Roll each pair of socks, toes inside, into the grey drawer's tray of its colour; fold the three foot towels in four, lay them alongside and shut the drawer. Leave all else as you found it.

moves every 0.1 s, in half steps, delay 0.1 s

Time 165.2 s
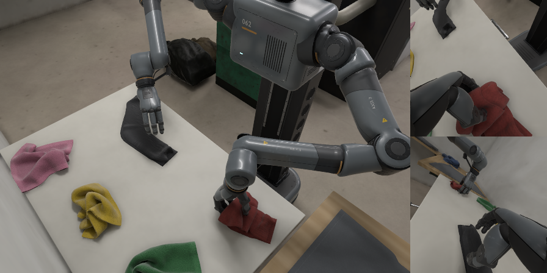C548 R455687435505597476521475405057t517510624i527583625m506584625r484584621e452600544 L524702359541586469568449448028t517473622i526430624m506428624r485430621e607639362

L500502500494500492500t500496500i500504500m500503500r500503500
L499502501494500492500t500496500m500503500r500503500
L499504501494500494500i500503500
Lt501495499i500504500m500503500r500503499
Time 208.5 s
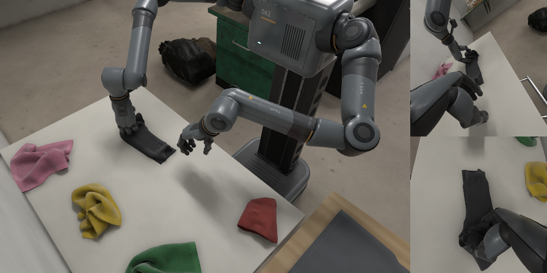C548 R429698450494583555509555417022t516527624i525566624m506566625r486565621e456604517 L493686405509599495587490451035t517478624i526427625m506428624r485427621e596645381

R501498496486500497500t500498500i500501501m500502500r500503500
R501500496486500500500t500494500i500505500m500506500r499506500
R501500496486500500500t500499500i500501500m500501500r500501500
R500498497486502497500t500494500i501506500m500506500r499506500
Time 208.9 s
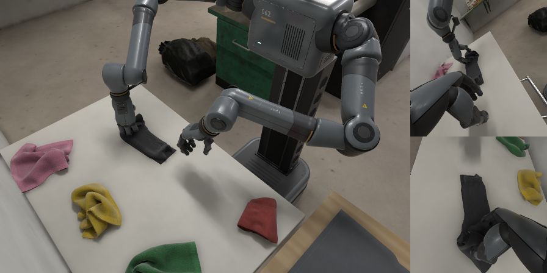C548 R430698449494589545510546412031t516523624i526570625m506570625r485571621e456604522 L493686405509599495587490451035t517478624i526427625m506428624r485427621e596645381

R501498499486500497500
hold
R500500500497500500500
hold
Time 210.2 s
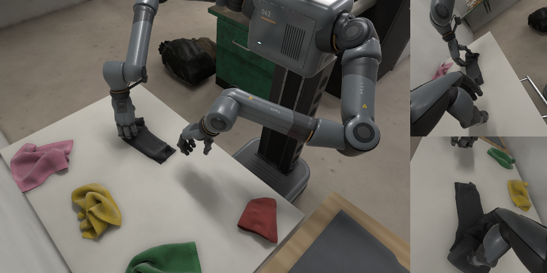C548 R430697444496595531510532406053t517512624i527581625m506582625r484582621e456605526 L493686405509599495587490451035t517478624i526427625m506428624r485427621e596645381

R501482504479500499500t500498500i500502500m500502500r500502500
R501482510475500497500t500493500i501506500m500506500r499507500
R499480513470500496500t500497500i500502500m500502500r500502500
R497484517470500496500t500492500i501507500m500507500r499507500
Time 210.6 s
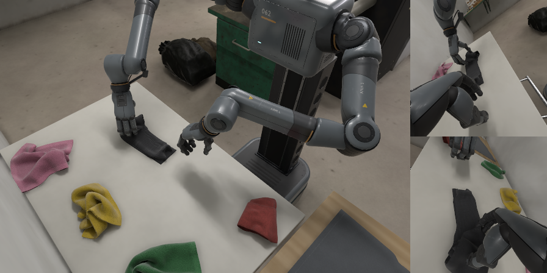C548 R430694444498599515511515402063t517507624i527587625m506587625r484587621e457603532 L493686405509599495587490451035t517478624i526427625m506428624r485427621e596645381

R496490521470500496500t500497500i500503500m500503500r500503500
R497496523473502496500t500492500i501508500m500508500r499508500
R497498523477502497500t500493500i501507500m500507500r499507500
R500498514487500499500
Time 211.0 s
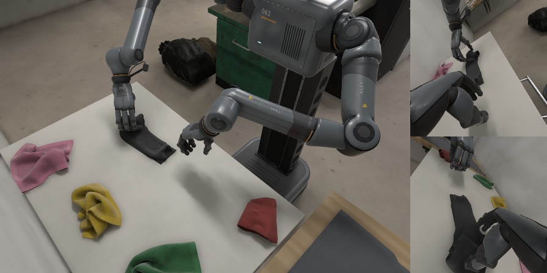C548 R430692448500600494510494401077t517500624i528593625m506593625r483594621e460604543 L493686405509599495587490451035t517478624i526427625m506428624r485427621e596645381

hold
hold
hold
hold
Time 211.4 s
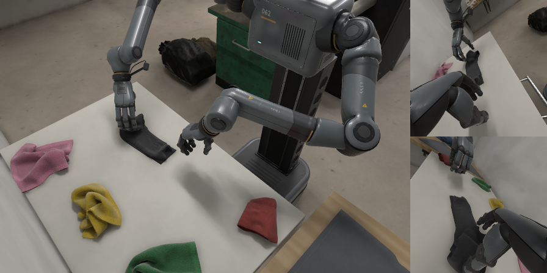C548 R430691449501600490511490401086t517496624i528598625m506597625r483598621e461604546 L493686405509599495587490451035t517478624i526427625m506428624r485427621e596645381

hold
hold
R500500500
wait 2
R500500506t500502500i500499500m500498500r500498500 L477504511500502500500
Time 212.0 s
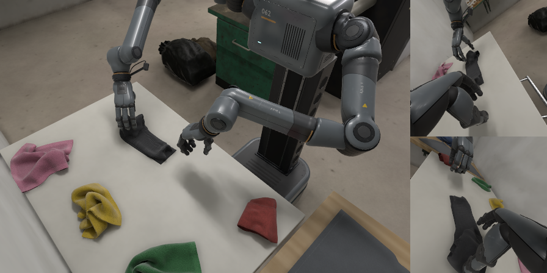C548 R429692449501600490511490401086t517496624i528598625m506597625r483598621e461604546 L493686405509599495587490451035t517478624i526427625m506428624r485427621e596645381

R500500511i500501500m500500499r500495500 L452506526499504499500
R501502516t500506501i500498500m500499500 L432510537499506499500
R501504518t500503500i500497500m500496500r500496500 L421514542499508499500
R500502520t500503499i499491499m500495500r500495500 L415518548497508497500
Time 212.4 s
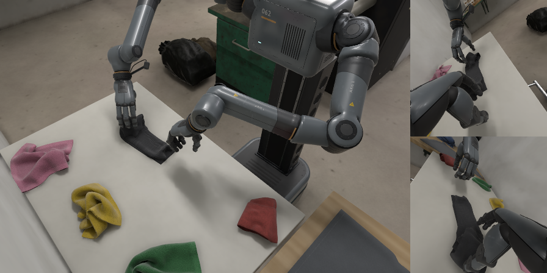C548 R430692452501600490511490401081t517499624i528597625m506597625r483594621e461604548 L482688411510599494585489448034t517478624i526427625m506428624r485427621e587645383

R500502520t500504499i499491499m500495500r500495500 L414518547497508497500i500501500
R501504518t500502500i500497500m500495500r500495500 L419518544499508499500
R503504517t500505500i500496500m500495500r500495500 L429520540499508499500
R501504513t500505500m500495500 L448522530
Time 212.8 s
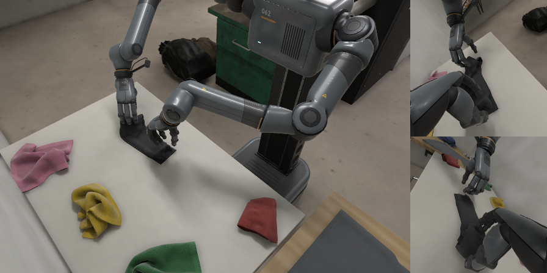C548 R430693456501600490511490401070t517503624i527589625m506590625r484588621e462603550 L464692420512599492581486443034t517478624i526428625m506428624r485427621e567643393

R500506508t500504500m500496500 L465522518499502501500
R501510504t500501500i500499500m500499500 L484524507
R503514503t500505500i500497500m500498500 L496524501
R501520501t500501500i500499500m500499500 L500526500
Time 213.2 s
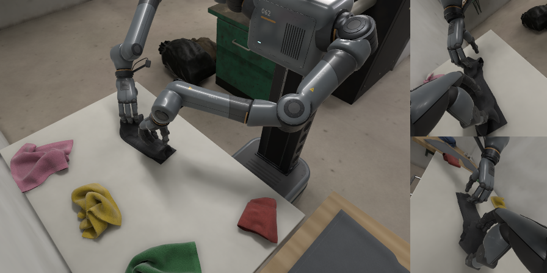C548 R430695457501600490511490401063t517507624i527586625m506586625r484585621e463604551 L458697424512599491580485442034t517478624i526428625m506428624r485427621e558642400

R500524503t500503500i500498500r500496500 L500526500
R500524503t500499500i500501500r500500501 L501524499
R501520501r500501500 L500520500
Rr500502500
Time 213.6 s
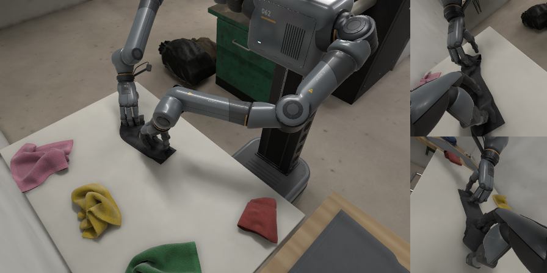C548 R430699458501600490511490401059t517509624i527584625m506585625r484584621e462606550 L458702424512599491580485442034t517478624i526428625m506428624r485427621e558644402

hold
L501502499i500499500
hold
L500502500
R500502500
R499502501
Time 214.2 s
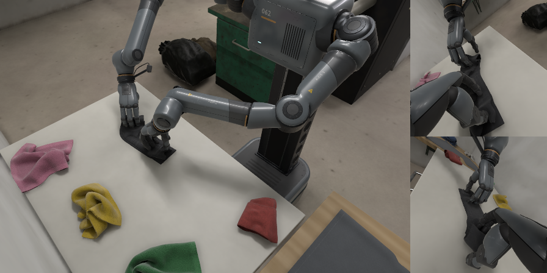C548 R430700458501600490511490401060t517509624i527585625m506585625r484585621e462607550 L458703424511599491580486442034t517478624i526428624m506428624r485427621e558645402

R499502504
R499500510
R499500516 Li500499501
R499500518
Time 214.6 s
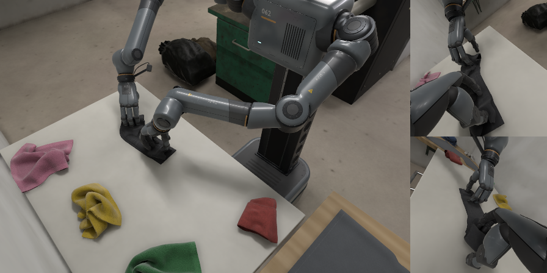C548 R430700459501600490511490401060t517509624i527585625m506585625r484585621e462607551 L458703424511599491580486442034t517478624i526428624m506428624r485427621e558645402

R497500520 Lm500499501
R497500523
R496502524501500499500 Li500498500
R496500524m500499500
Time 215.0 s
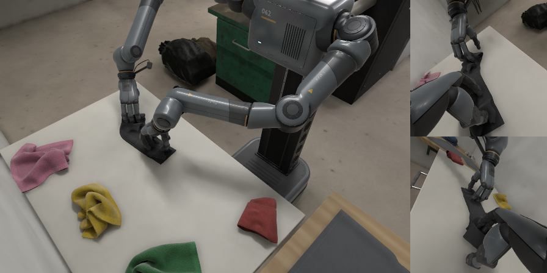C548 R429700464501600490511490401060t517509624i527585625m506585625r484585621e463606553 L458703424511599491580486442034t517478624i526429625m506428625r485427621e558645402

R496500524
R497500523
R497500520i500499500
R499502518
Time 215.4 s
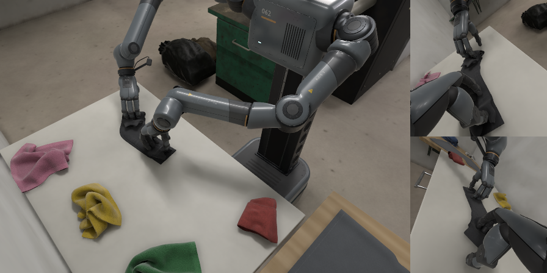C548 R429700469501600490511490401060t517508624i527585625m506585625r484585621e465605556 L458703424511599491580486442034t517478624i526428625m506428625r485427621e558645402

R499502516
R499500510
R499500504 Li500498500
Lt500501500m500500499
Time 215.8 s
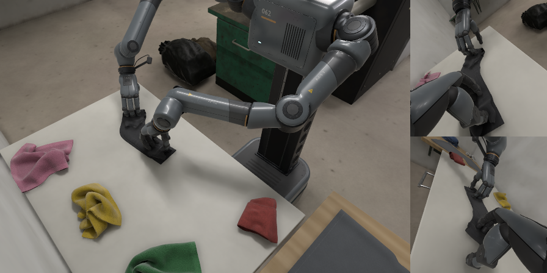C548 R429700472501600490511490401060t517508624i527585625m506585625r484585621e466604558 L458703424511599491580486442034t517478624i526428625m506428625r485427621e558645402

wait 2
Rm500500499
hold
Lt500499500m500500501
Rt500499500i500501500r500501500 Li500499500
R500492500m500501501
R499478501
R499470501t500497500i500502500m500503501r500502500
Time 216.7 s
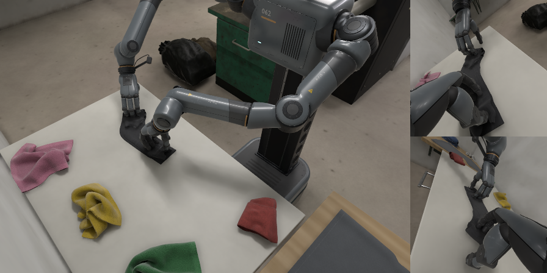C548 R429699472501600491511490401061t517508624i527585625m506585624r484586621e466604558 L458703424511599491580486442034t517479624i526428624m506428625r485427621e558645402

R500470500t500499500i500501500m500501500r500501500
R500478494t500495500i500505500m500504500r500505500
R500490489t500499500i500501500m500501500r500501500
R500498480t500494500i501506500m500506500r499506500e494498489
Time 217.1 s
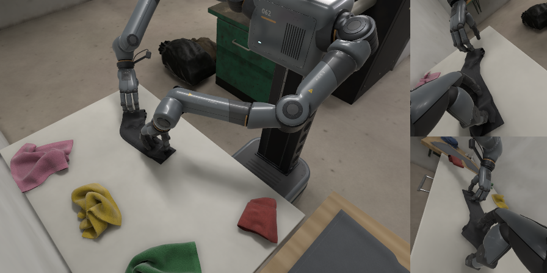C548 R429694472501600491511491401065t517506624i527587625m506588625r484588621e467601559 L458703424511599491580486442034t517479624i526428624m506428625r485427621e558645402

R501500470t500497500i500501500m500501500r500501500e490500482
R503498463503500500500t500494500i501506500m500506500r499506500 Lm500499500
R504500465i500503500m500501500r500501500
R503500469503500500500t500494500i501507500m500507500r499507500
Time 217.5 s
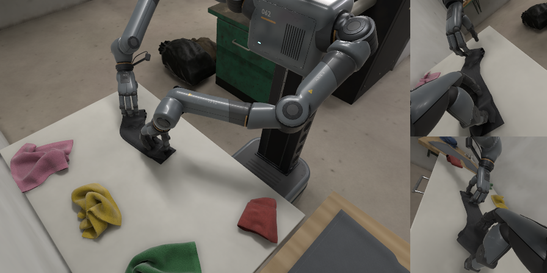C548 R429693466501600492511491401074t517501624i528591625m506592625r483592621e465602556 L458703424511599491580486442034t517479624i526428624m506428625r485427621e558645402

R501502476
R501504484501500501500 Li500499501
R501512493501500501500
R501520496503500500500
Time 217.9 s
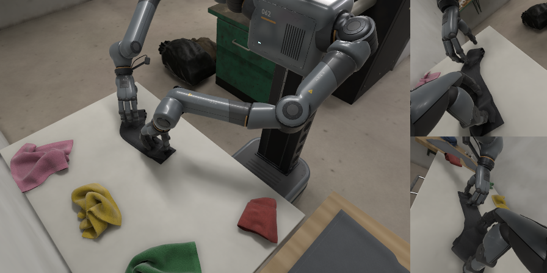C548 R429694461501600493511493401087t516495624i528598625m506598625r483598621e463603553 L458703424511599491580486442034t517479624i526428625m506428625r485427621e558645402

R500530497
R501532499 Li500499500
R500528500501500501500
R500518500
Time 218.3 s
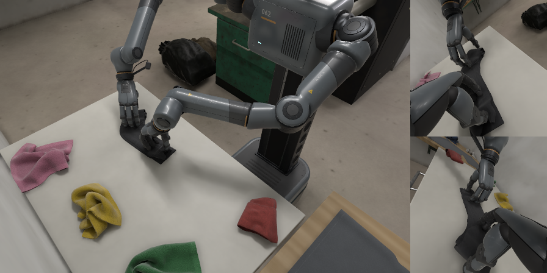C548 R430699460501600495511495401087t516495624i528599625m506598625r483599621e462606550 L458703424511599491580486442034t517479624i526428625m506428625r485427621e558645402

hold
hold
R500502500
hold
hold
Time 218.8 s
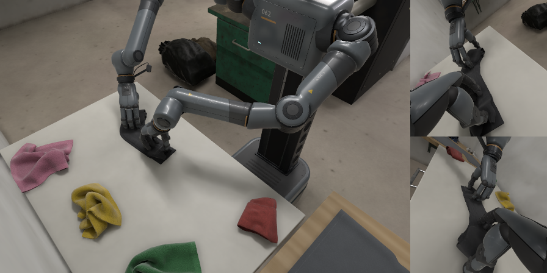C548 R430701460501600495511495401087t516495624i528598625m506599625r483599621e462607550 L458703424511599491580486442034t517479624i526428625m506428625r485427621e558645402

hold
Ri500499500 Li500499500
Rr500496500
R500502503t500504501i500498501m500499500r500495500
R499502504500500500500t500501500i500498500r500499500
Rt500504500i500495500m500495500r500498500
R499502504499500499500t500502499i500496500r500496500 Lm500501500
Rt500503499i500495500m500495500
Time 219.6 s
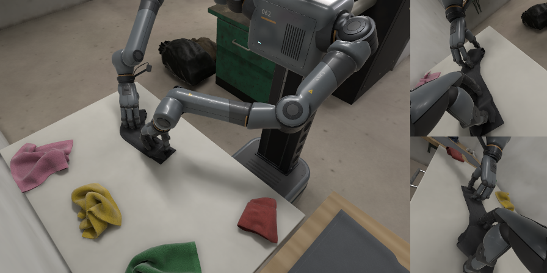C548 R430702460501600495511494401084t517497624i528597625m506598625r483596621e462607550 L458703424511599491580486442034t517479624i526428625m506428625r485427621e558645402

R499502504t500503500i500495500m500495500r500495500
R499502504500500500500t500505500m500495500r500496500 Li500499500
R499500504499500501500t500506500i500495500m500495500r500495500 Li500499499
R499502504i499495500m500495500r500495500
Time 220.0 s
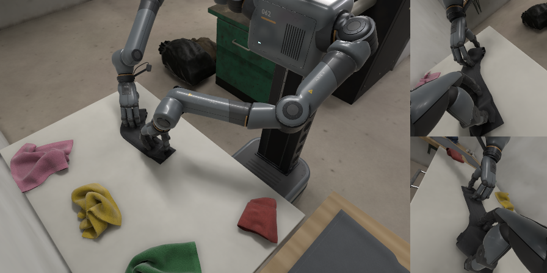C548 R429702461501600493511493401074t517502624i528592625m506592625r484590621e462607551 L458703424511599491580486442034t517479624i526428625m506428625r485427621e558645402

R500502503t500504500i499494500m500495500r500495500 Lm500499500
R500502503499500499500t500505500i499494500m500495500r500496500
R500502503t500505500i499494500m500495500r500495500 Li500499501
R500502503t500505500i499495500m500495500r500496500
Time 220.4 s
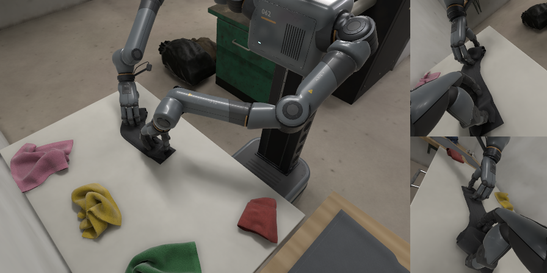C548 R429702462501600492511492401064t517506624i527587625m506587625r484584621e463607552 L458703424511599491580486442035t517479624i526427624m506428624r485427621e558645402

R500502503t500505500i499495500m500495500r500495500 Li500500501
R500502503497500500500t500505500i499495500m500495500r500496500
Rt500505500i500495500m500495500
Rt500505500i500495500m500495500r500498500
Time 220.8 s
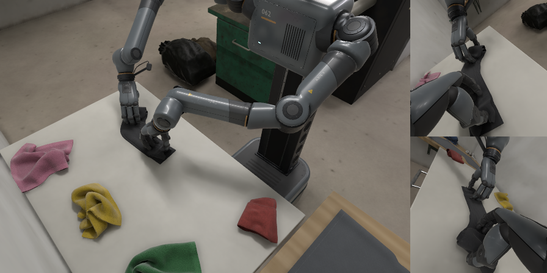C548 R429701463501600491511491401055t517511623i527581625m506582625r485579621e463607552 L458703424511599491580486442035t517479624i526428625m506428624r485427621e558645402

Lm500501500
Ri500498500m500499500r500495500
Rt501508500i500496500m500498500
Rt501513498i499493499m500496499r500495500
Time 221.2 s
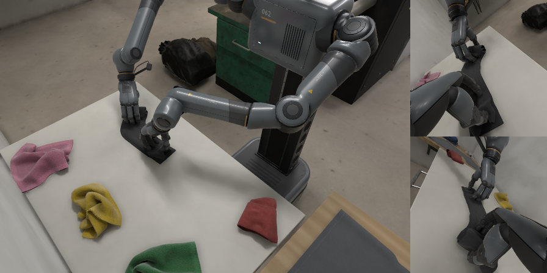C548 R429701463501600491511491401047t517514623i526578625m506578625r485576621e463607553 L458703424511599491580486442034t517479624i526428625m506428624r485427621e558645402

hold
Rt500508499i500494499m500495499r500496500
Rt500501500r500496500
Rm500497500r500496500
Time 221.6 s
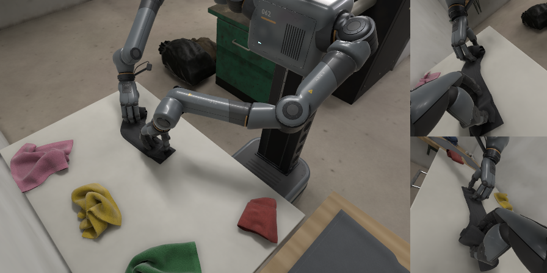C548 R429702463501600491511491401030t517526622i526572624m506573624r485571621e463607552 L458703424511599491580486442034t517479624i526428625m506428624r485427621e558645402

Rt500498501r500496500
Ri500499501 Li500501500
Lm500500501
Rt500499500m500499500r500498500
Ri500498500m500498501r500498500
Rr500498500
Lm500499500
R499502501499500499500t500498501i500501500m500501500r500503500
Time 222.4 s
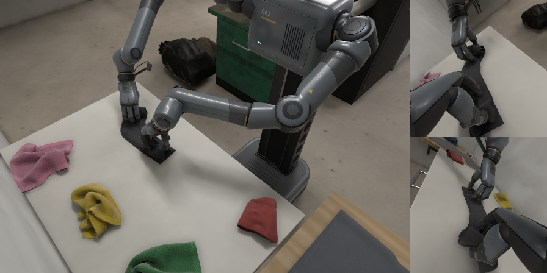C548 R429701463501600491511491401031t517523623i526570625m506570625r486566621e463607553 L458703424511599491580486442034t517479624i526428625m506428625r485427621e558645402

R499502501497500500500r500505500 Li500499500
R499502501497500500500i500502500m500502500r499507500
R500502503497500500500t500502500i500498500m500499500r500500499 Lm500499500
R500502503496500499500t500506499i500495499m500497499r500495500
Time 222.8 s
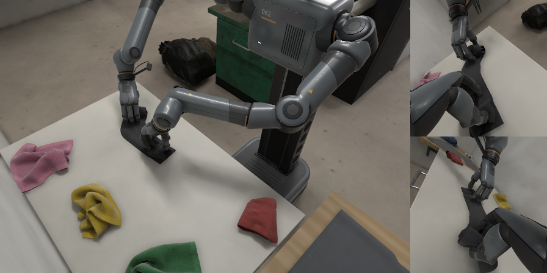C548 R429701463501599489511489401033t517523624i526572625m506572625r485571621e463607553 L458703424511599491580486442034t517479624i526428625m506428625r485427621e558645402

R499502501496500499500t500510498i499493499m500496499 Li500501500m500500499
R499502501496500499500t501512497i499493498m500496499r500495500
R499500501494500500500i500494499m500497500
Rm500497500r500498500
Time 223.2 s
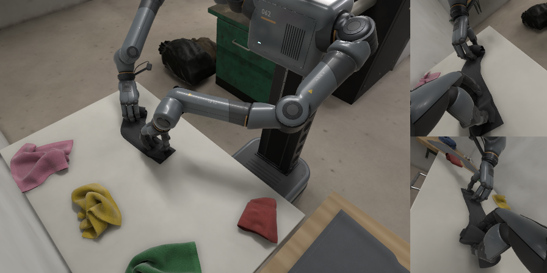C548 R429702463502599486511485402018t518533622i525566624m506568624r486565621e464608554 L458703424511599491580486442034t517479624i526428625m506428624r485427621e558645402

R500500500497500500500t500503500r500498500
R500502500496500499500t500503500i500496500m500498500r500498500
R499500501496500499500t500503500m500498500r500498500 Lm500500501
R499500501497500500500t500504499i500495499m500497499r500497500
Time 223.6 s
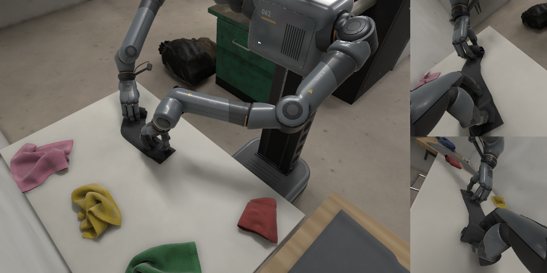C548 R429701463503598482511482402013t518535621i525564624m506566624r486563621e464609555 L458703424511599491580486442034t517479624i526428625m506428624r485427621e558645402

R500500503497502500500t500504499m500497499r500497500
Rt500504499i500495498
Ri500495499m500498500 Li500499500
Rr500499500
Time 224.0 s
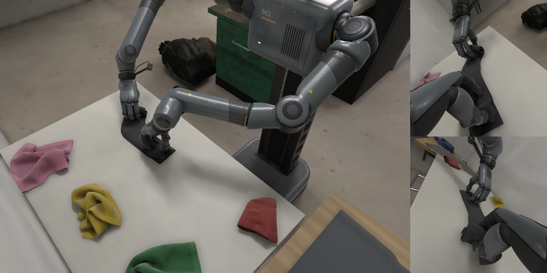C548 R429701463502598481510480402009t517537621i525562624m506563624r486560621e464609555 L458703424511599491580486442034t517479624i526428625m506428625r485427621e558645402

Rt501504499m500498500
Rm500498500r500498500 Lm500499500
Rt501505499i500495499
Rm500498500
Rm500497499 Li500501500
Ri500494498r500498500
Rt501506498
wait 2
Lm500501500
L501498499
R500498500503500500500 L504490496
R500496497507500501500 L507482496
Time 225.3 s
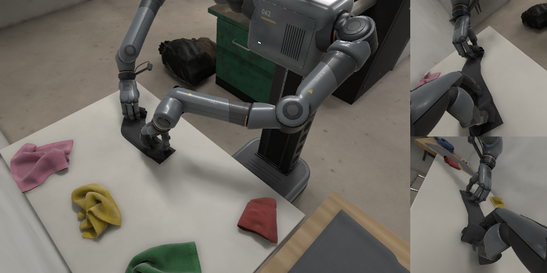C548 R429701463502598481510481402008t517537622i525561624m506562624r487557621e464609555 L458702424512599491580485442034t517479624i526428625m506428625r485427621e558645402

R500492494510498501500 L508474494
R503490494513498501500 L513474493e510488482
R503492494516500501500 L513478493
R500492492520500503500 L514482491i500499500m500499500
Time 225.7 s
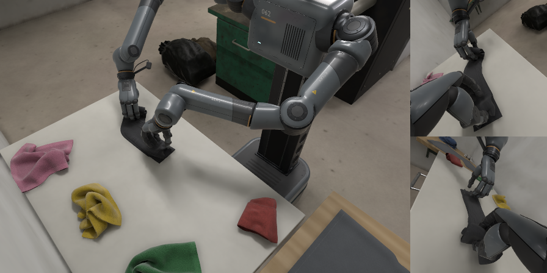C548 R429700463502599489511489401007t517537622i525560624m506562624r487557621e464607554 L460697422511599491580485442034t517479624i526429625m506428625r485427621e560643399

R503492489525498503500 L518486493503500500500
R501490487530496504500 L521486490503498503500t500501500
R503492486533496504500e484490459 L524486490503498503500i500499500m500499500
R503494486535496504500e484490453 L527488490503496503500i500499500m500499500r500499500
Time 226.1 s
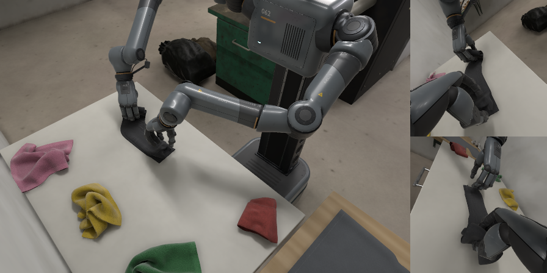C548 R429698461499600509513509401007t517537622i525560624m506561624r487557621e462604549 L464694421510599492581487442035t517479624i526428625m506428625r485427621e564643395

R501494484537496506500 L530490490503496503500t500501500
R501498484537496506500 L530490490503496503500t500502500i500499500m500499500r500498500
R503500486534496506500 L530490490504494504500i500499500m500499500
R501502487534496506500 L533490490503494506500t500502500i500498500m500498500
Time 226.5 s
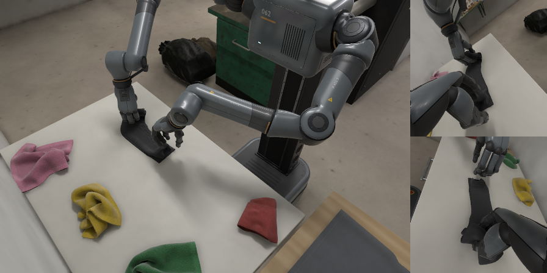C548 R430697459495593535514536408007t517537622i525560624m506561624r487557621e458603538 L470692419508600495583491445037t517480624i526427625m506426625r485426621e572645391

R503504486535496507500 L533492490503496506500
R503504483535496507500 L531492491504496504500r500499500
R503506483535496507500 L528494491504494504500t500501500i500499500m500499500
R501506484533496507500 L527496493503496506500t500502500i500499500m500499500r500498500
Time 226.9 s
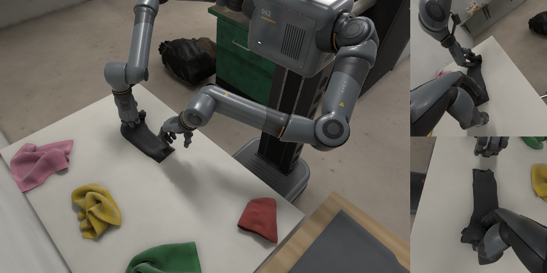C548 R430698457490581558514559421007t517537622i525560624m506561624r487557621e456605525 L477690417504600498585496448040t517481624i526425625m506425625r485425621e581648387

R501506487531496506500 L525496494501496504500
R503504489525496506500 L523494494503496503500i500499500m500499500
R504506490521496504500 L518496493503496503500
R503506494516498504500 L513498496
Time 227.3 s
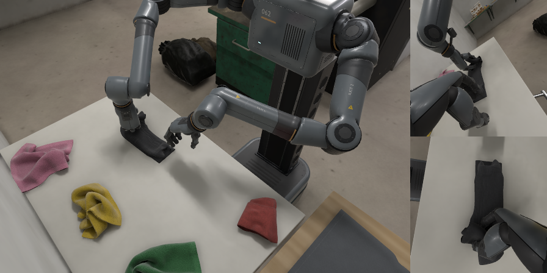C548 R430698455485566574513575435007t517537622i525560624m506560623r487557621e457608511 L482689415500600500587500451043t517483624i526424625m506424625r485423621e588649385

R500504497 L507502499
hold
L499500501500500500500
hold
